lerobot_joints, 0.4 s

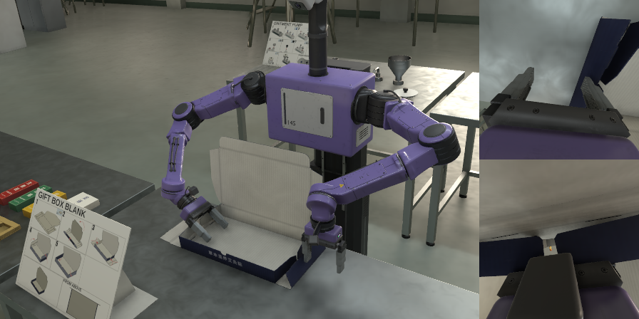R joints 56 57 96 90 -30 -58 103, 477 -142 820, -2 83 -56, -100 -3 0, 80. L joints 95 58 63 110 -72 -81 -102, 459 254 842, 1 1 -100, 5 -100 -1, 94. Torso joints 759. Base. Camera 1507 857 1776, -69 -58 -44, -61 79 -8
{"right_j1.pos": 55.8, "right_j2.pos": 57.0, "right_j3.pos": 95.6, "right_j4.pos": 90.4, "right_j5.pos": -30.2, "right_j6.pos": -57.6, "right_j7.pos": 103.4, "right_grip.pos": 85, "left_j1.pos": 95.5, "left_j2.pos": 57.6, "left_j3.pos": 62.9, "left_j4.pos": 109.6, "left_j5.pos": -72.5, "left_j6.pos": -80.9, "left_j7.pos": -101.6, "left_grip.pos": 100, "t1.pos": 758.6, "forward.pos": 0.0, "left.pos": 0.0, "turn_left.pos": 0.0}

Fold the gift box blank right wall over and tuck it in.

{"right_j1.pos": 55.5, "right_j2.pos": 56.3, "right_j3.pos": 95.0, "right_j4.pos": 89.3, "right_j5.pos": -31.1, "right_j6.pos": -57.5, "right_j7.pos": 103.2, "right_grip.pos": 85, "left_j1.pos": 94.5, "left_j2.pos": 54.5, "left_j3.pos": 62.6, "left_j4.pos": 108.2, "left_j5.pos": -72.9, "left_j6.pos": -79.9, "left_j7.pos": -100.2, "left_grip.pos": 100, "t1.pos": 757.6, "forward.pos": 0.0, "left.pos": 0.0, "turn_left.pos": 0.0}
